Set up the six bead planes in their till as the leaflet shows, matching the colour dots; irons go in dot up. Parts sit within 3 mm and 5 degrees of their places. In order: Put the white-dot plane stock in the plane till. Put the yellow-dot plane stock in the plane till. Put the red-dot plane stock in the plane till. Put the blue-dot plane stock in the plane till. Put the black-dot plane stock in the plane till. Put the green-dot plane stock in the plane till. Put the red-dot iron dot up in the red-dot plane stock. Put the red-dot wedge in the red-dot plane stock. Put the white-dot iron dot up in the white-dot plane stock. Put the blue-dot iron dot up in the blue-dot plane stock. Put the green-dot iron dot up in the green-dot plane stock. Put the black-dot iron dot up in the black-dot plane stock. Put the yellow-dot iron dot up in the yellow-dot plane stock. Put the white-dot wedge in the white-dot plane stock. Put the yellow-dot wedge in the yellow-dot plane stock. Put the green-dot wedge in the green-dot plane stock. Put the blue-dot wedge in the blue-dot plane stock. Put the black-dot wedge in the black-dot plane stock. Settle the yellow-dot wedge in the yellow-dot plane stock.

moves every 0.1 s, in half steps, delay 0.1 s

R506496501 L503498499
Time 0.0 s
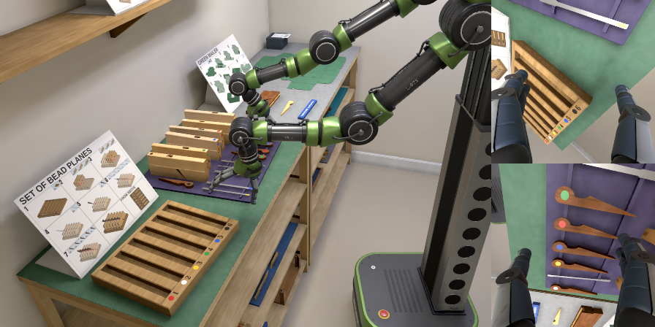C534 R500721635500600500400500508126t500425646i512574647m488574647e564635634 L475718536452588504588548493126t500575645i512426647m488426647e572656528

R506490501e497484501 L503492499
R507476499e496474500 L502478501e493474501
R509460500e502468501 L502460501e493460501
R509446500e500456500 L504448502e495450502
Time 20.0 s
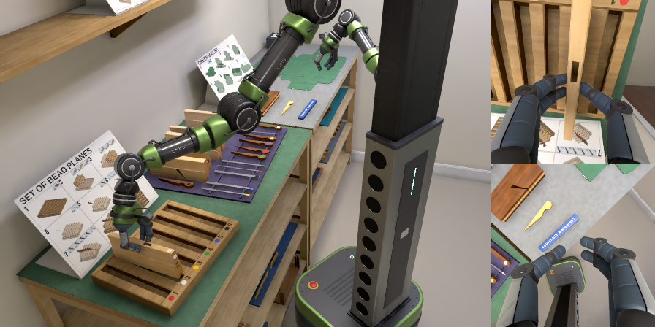C534 R578688721485594531589500545022t500480646i512519647m488519647e629669637 L410713475512599503453508412012t500515644i512486646m488486646e486642531

L496504505
L498504504501500503500
L504510502503500508500
L508514497504500511500
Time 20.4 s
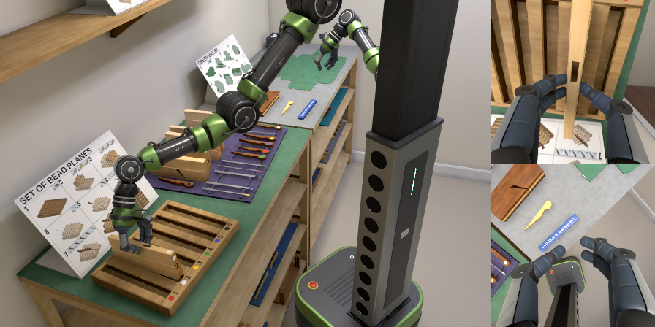C534 R578688721485594531589500545022t500480646i512519647m488519647e629669637 L409714475512599503453508412012t500515644i512486646m488486646e485641531

L511516496506500511500
L513514495506500511500
hold
hold
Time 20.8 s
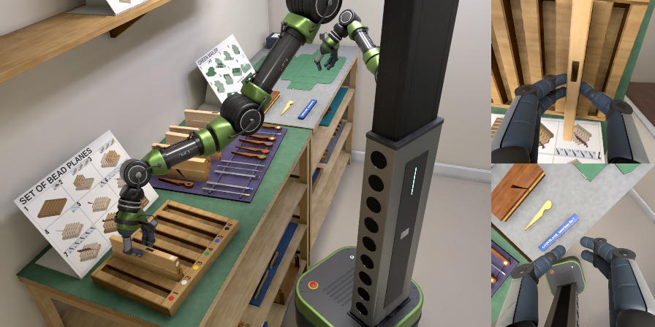C534 R578688721485594531589500545022t500480646i512519647m488519647e629669637 L411717474506600506453508412012t500515644i512486646m488486646e488644530

hold
L504500502
hold
L504502502t500486495i500513495m500514495
Lt500495498i500505498m500505498
Lt500501500i500499500m500499500
Lt500502500i500498500m500498500
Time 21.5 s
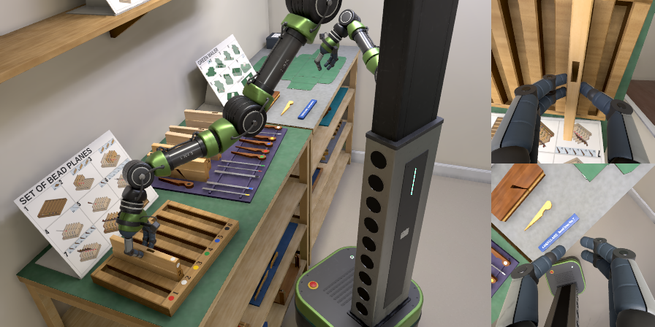C534 R578688721485594531589500545022t500480646i512519647m488519647e629669637 L411717474504600506453507412014t500516645i512485646m488485646e490645531

Lt500503500i500497500m500497500
Lt500503500i500496500m500496500
Lt500506500i500494500m500494500
Lt500504500
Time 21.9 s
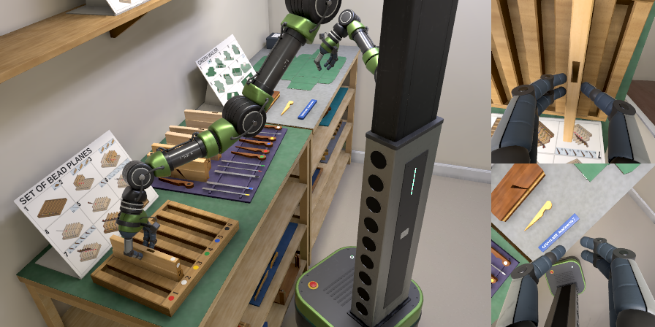C534 R577688721485594531589500545022t500480646i512519647m488519647e629669637 L411718475505600506453508412021t500520645i512482646m488482646e490645531

Li500496500m500496500
L503498499
hold
hold
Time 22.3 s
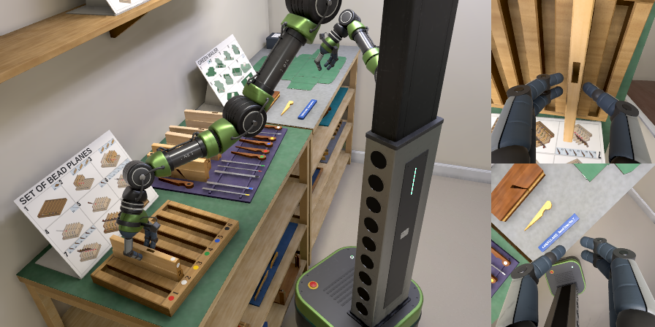C534 R578688721485594531589500545022t500480646i512519647m488519647e629669637 L411718475504600506453508412029t500523645i512477646m488477646e490645531

Lt500501500
hold
L504492500
L505466502
L506438511t500503500i500497500m500497500
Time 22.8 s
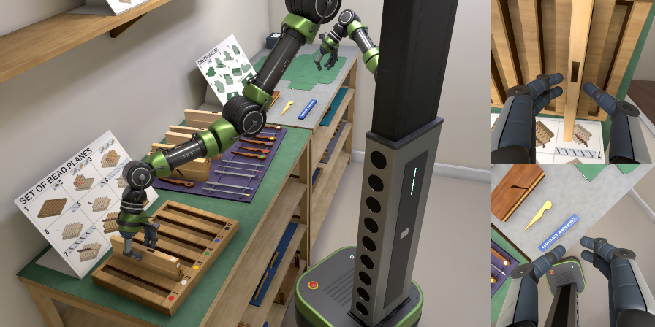C534 R578688721485594531589500545022t500480646i512519647m488519647e629669637 L411717475504600506453508412030t500524645i512477646m488477646e490645531

L511432544501500503500
L519446581502498505500
L527470612504498506500
L528484626504498506500
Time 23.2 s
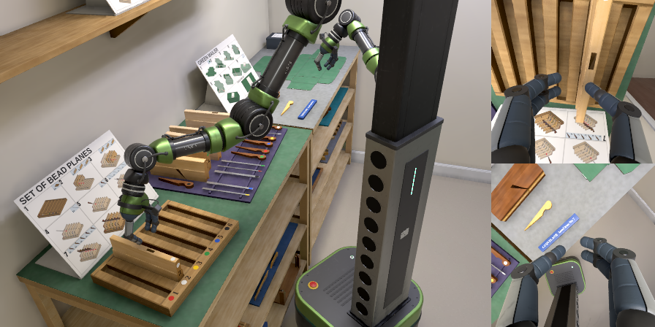C534 R578688721485594531589500545022t500480646i512519647m488519647e629669637 L413707483502600507453507412035t500527645i512474646m488474647e494650535

L530494631504498506500
L529498628504496506500
L529498628504496506500
L529498628504496506500
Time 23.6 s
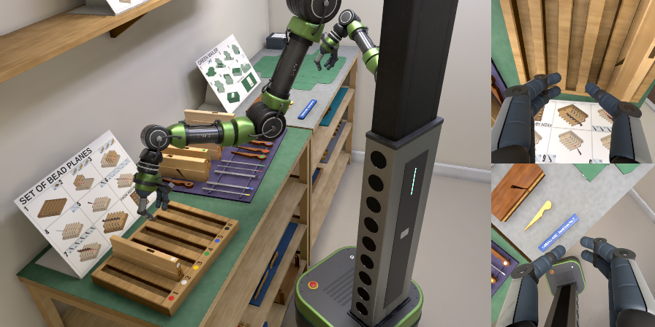C534 R578688721485594531589500545022t500480646i512519647m488519647e629669637 L418706509497600508455506411036t500527645i512474646m488474647e508661550

L529498628504498506500
L529498628503498508500
L529496628503498508500
L530496629506496507500
